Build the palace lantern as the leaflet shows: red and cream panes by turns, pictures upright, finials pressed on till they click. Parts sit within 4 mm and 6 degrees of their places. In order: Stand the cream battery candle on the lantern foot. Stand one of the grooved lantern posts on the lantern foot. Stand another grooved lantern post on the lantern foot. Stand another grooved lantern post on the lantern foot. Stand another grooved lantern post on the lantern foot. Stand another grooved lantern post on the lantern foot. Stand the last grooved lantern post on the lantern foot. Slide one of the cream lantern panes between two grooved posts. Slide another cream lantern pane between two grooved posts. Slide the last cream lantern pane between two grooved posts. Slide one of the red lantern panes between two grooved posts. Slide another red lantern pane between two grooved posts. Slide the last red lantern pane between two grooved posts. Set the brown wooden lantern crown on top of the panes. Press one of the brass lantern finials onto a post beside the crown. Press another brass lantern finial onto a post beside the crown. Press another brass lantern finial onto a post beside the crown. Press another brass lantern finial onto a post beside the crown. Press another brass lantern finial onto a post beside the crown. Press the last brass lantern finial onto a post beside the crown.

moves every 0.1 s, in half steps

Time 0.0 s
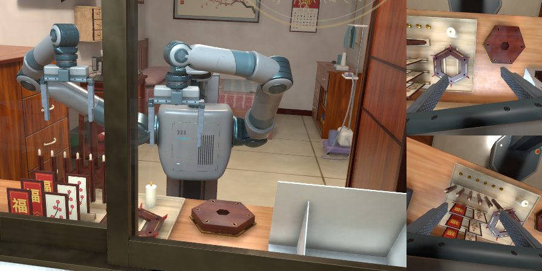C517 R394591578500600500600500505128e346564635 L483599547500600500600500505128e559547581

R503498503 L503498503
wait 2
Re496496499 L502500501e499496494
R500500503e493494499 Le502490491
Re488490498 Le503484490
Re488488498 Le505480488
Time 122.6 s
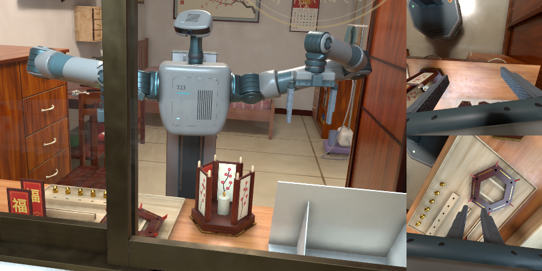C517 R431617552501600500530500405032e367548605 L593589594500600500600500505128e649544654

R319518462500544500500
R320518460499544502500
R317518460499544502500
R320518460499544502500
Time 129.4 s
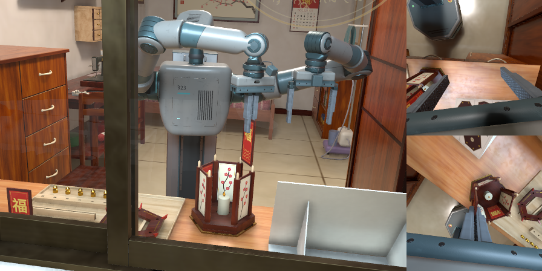C517 R539592566500600500407500463003e459521596 L593589594500600500600500505128e648543654

R499510504
R497506503
hold
hold
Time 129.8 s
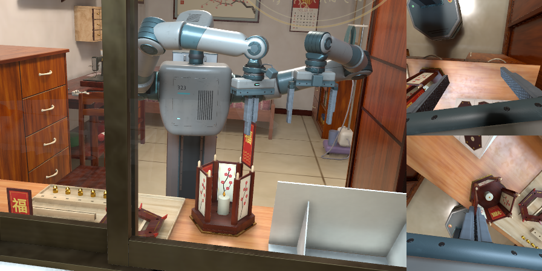C517 R539593566500600500407500463003e459522596 L593589594500600500600500505128e648543654

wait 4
R496498502
R495498503
hold
hold
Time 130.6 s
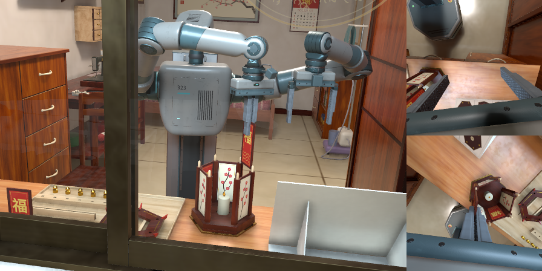C517 R539593566500600500407500463003e459522595 L593589594500600500600500505128e648543654

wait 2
R497500500
R497502500498500499500
R498506499
R497508500
hold
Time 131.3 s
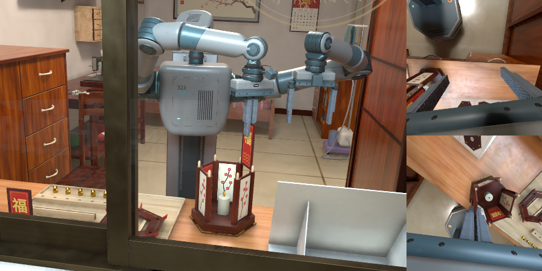C517 R539594566500600500407500463003e458522595 L593589594500600500600500505128e648543654

R497504503
hold
hold
hold
R499510502
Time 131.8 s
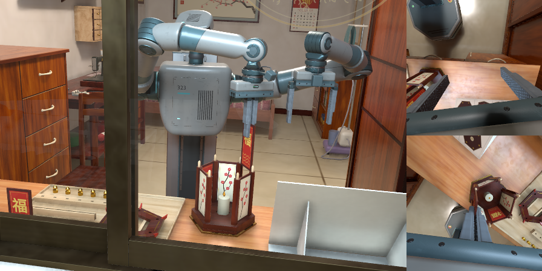C517 R539595566500600500407500463003e458522595 L593589594500600500600500505128e648543654

R499526502
R499554502
R497580503
R497600503
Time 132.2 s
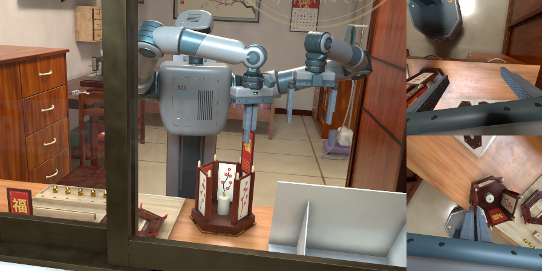C517 R539601566500600500407500463003e458525593 L593589594500600500600500505128e648543654

R496612502
R497616503
R497614503
R497598503
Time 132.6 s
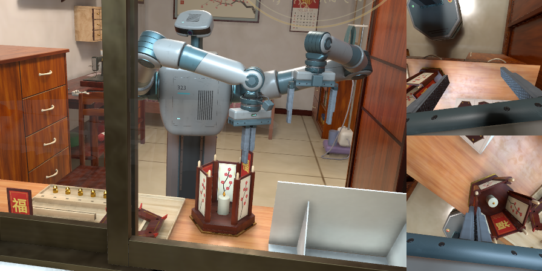C517 R539619566500600500407500463003e459533589 L593589594500600500600500505128e648543654

R499580502
R497558503e510528490
R497540503
R497524503
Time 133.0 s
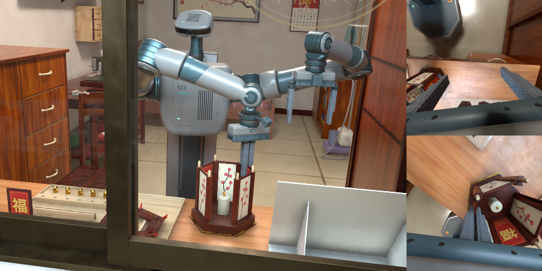C517 R539630566500600500407500463003e460538587 L593589594500600500600500505128e648543654

hold
hold
hold
hold
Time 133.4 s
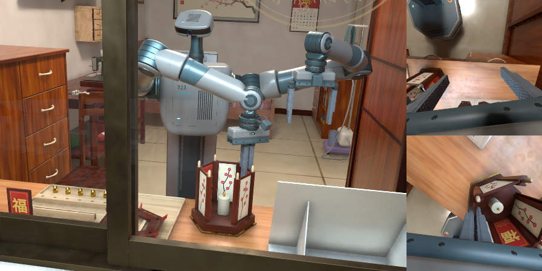C517 R539632566500600500407500463003e460539587 L593589594500600500600500505128e648543654

R499496502500500500529
R499494502
R499482502
R496466502
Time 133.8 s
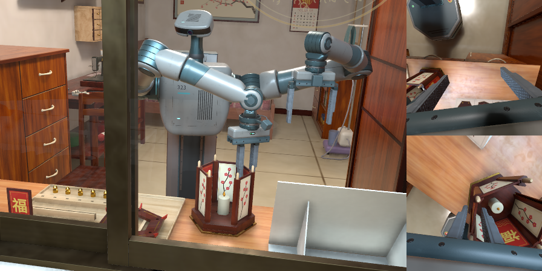C517 R539631566500600500407500463032e460539587 L593589594500600500600500505128e648543654

R496432502
R493404502
R474392497
R449398489
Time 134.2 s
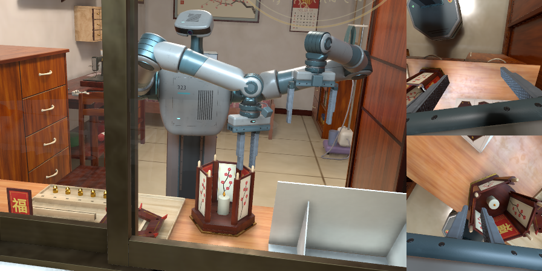C517 R538620566500600499407500463032e458533589 L593589594500600500600500505128e648543654

R411426479500492500500
R379456470500484500500
R349478463500474500500
R331490459500468500500e351502491
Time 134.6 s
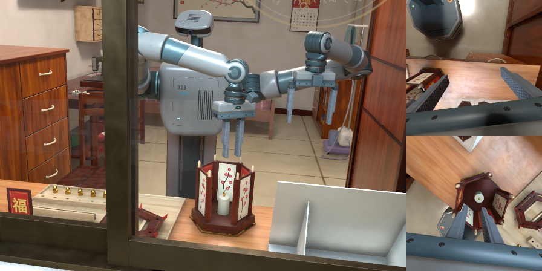C517 R523611561500600499410500457032e443528589 L593589594500600500600500505128e648543654

R320496457502466501500e345510496
R317498455502466501500e347516503
R315502456502466501500e349524507
R317508455502464501500e354530514
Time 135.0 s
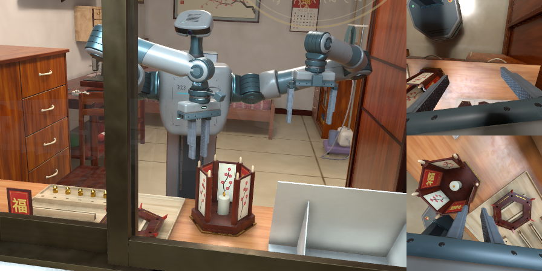C517 R496610554501600500419500442032e418529589 L593589594500600500600500505128e648543654

R317514455500464500500
R315516456500464500500
R314516455499466502500
R317518455499466502500
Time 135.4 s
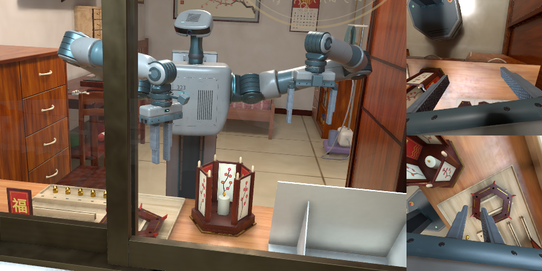C517 R468613547501600500431501427032e396535593 L593589594500600500600500505128e649544654

R317518455500466503500e391540537
R317518455500466503500e400540539
R317518455500464503500e407542540
R314518455499464502500e416542539
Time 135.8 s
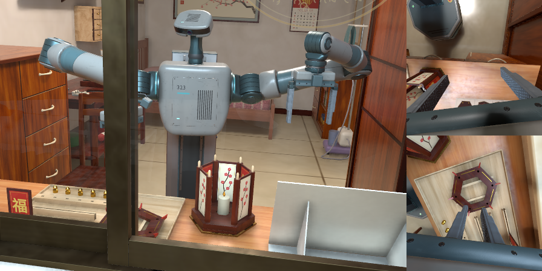C517 R441615540501600500446500416032e379541599 L593589594500600500600500505128e649544654

R315520454500464500500e425542537
R315518456500466500500
R317518455499466502500
R317518455499466502500
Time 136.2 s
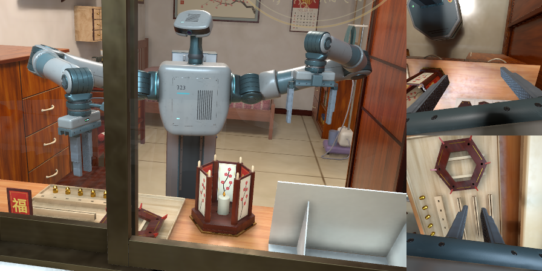C517 R413619532501600500462501407032e367548605 L593589594500600500600500505128e649544654

R317518455499464502500
R321520456499466502500
R340526461499470502500e489530501
R365540469500478503500
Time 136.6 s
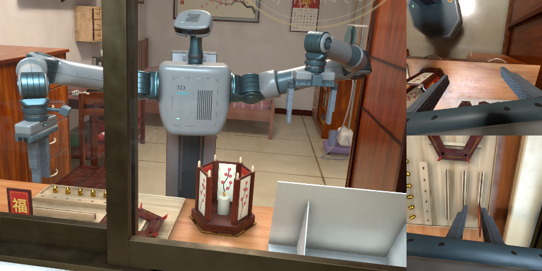C517 R386622525502600500479501402032e362554607 L593589594500600500600500505128e649544654

R407564478
R445584488497492503500
R474584494
R488570498
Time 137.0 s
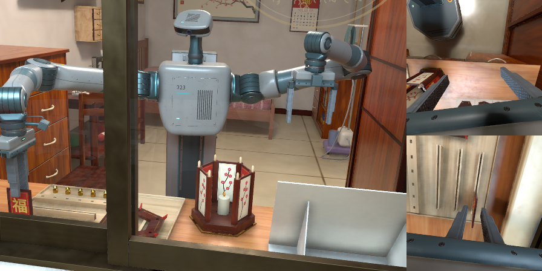C517 R374633522501600500485500401032e361560607 L593589594500600500600500505128e649544654

R497544500499500502500
hold
hold
hold
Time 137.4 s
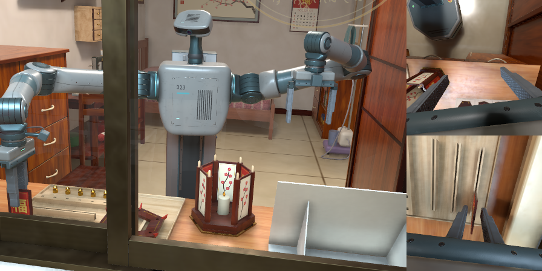C517 R373639522500600500485500401032e361562606 L593589594500600500600500505128e649544654

hold
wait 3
R503498503
hold
hold
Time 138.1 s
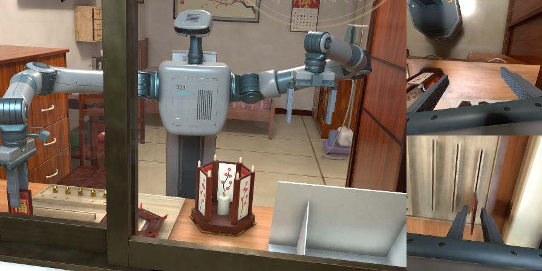C517 R374639522500600500485500401032e361562606 L593589594500600500600500505128e649544654

hold
hold
R500496503500500500468
hold
hold
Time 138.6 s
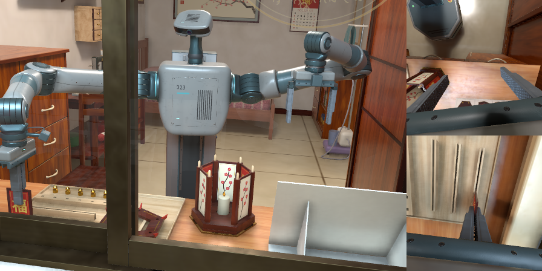C517 R374639522500600500485500401003e361562606 L593589594500600500600500505128e649544654

hold
R499492502
R500478503
R502452501
R502420501
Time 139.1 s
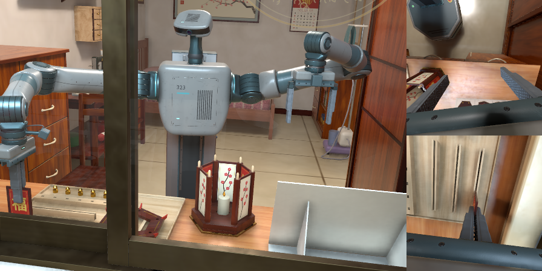C517 R374636522500600500485500401003e361561606 L593589594500600500600500505128e649544654

R515398504
R536392507
R572404513e524450494
R611422516e530452489
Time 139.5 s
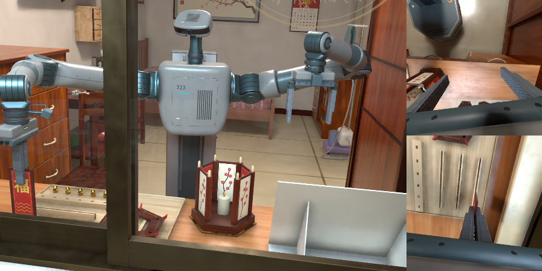C517 R378621522500600500485500401003e362555607 L593589594500600500600500505128e649544654

R641436521e538454482
R660442523e545456477
R669446525e554456472
R670446527
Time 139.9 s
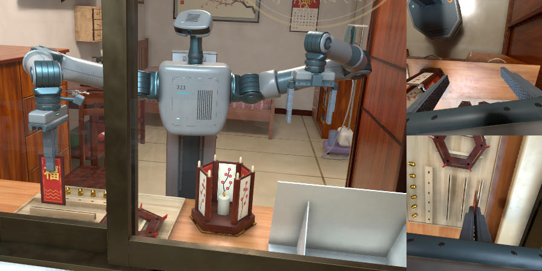C517 R400612525499600500485499401003e368547604 L593589594500600500600500505128e649543654

R672448528
R672446528
R673446526
R671446525e594458461
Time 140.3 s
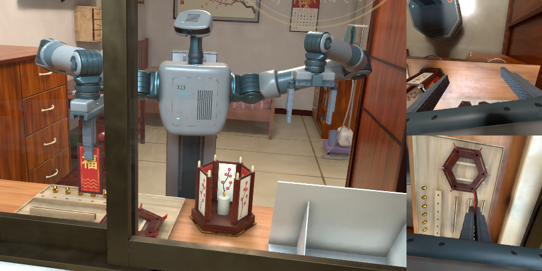C517 R427604529499600500485500401003e378541599 L593589594500600500600500505128e649544654

R671448525e602458462
R671446525e606460466
R670448527e615464465
R670448527e622464469
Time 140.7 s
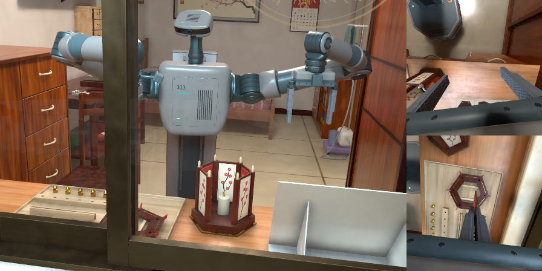C517 R453596532500600500485500401003e394534594 L593589594500600500600500505128e649543654

R670448527e629466472
R670446527e636468477
R671450525e642474482
R673456526e649480486
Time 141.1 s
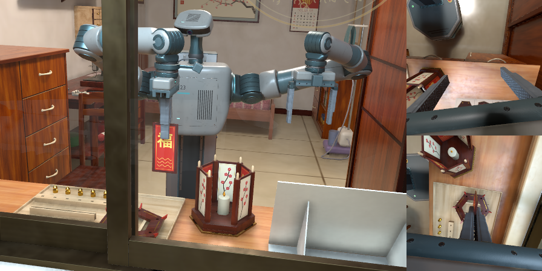C517 R479589536499600500485500401003e414528590 L593589594500600500600500505128e649543654

R673464526e654490490
R673476526e659496496
R659490525
R638508521
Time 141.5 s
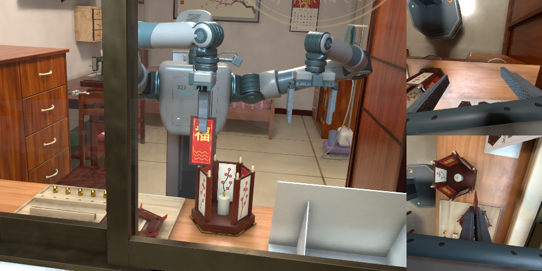C517 R506584539499600500485500401003e437526589 L593589594500600500600500505128e648543654

R602524517
R564536511
R530538507
R512532505
